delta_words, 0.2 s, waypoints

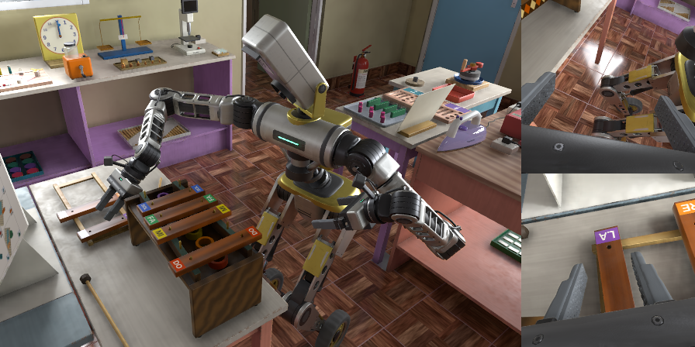R -431 760 969, -57 67 -47, -64 0 76, 50. L 200 640 838, -64 52 56, 64 -3 77, 110. Base. Camera 1599, 2 53 85, 100 -4 0

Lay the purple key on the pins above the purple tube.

R down 7 L right 0 B500500500
